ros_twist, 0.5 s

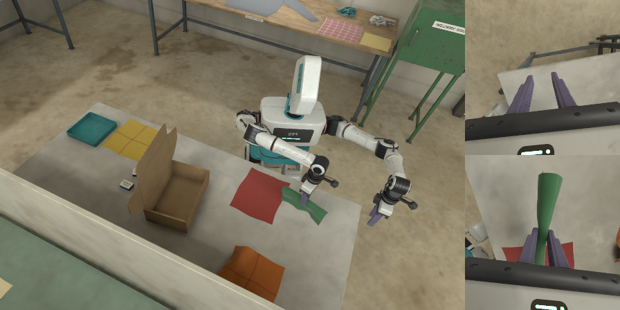R 476 35 141, 0 1 -100, 77 -63 0, 21. L 571 320 158, 0 0 -100, 90 -44 0, 40. Base. Camera 1248 -383 1327, -65 5 -75, 0 100 7

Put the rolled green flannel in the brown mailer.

right_twist: {linear: {x: -0.007, y: -0.143, z: 0.042}, angular: {x: 0.00, y: 0.00, z: -0.33}}
right_gripper: {position: 0.014}
left_twist: {linear: {x: 0.000, y: 0.000, z: 0.000}, angular: {x: 0.00, y: 0.00, z: 0.00}}
left_gripper: {position: 0.040}
cmd_vel: {linear: {x: 0.000, y: 0.000}, angular: {z: 0.000}}
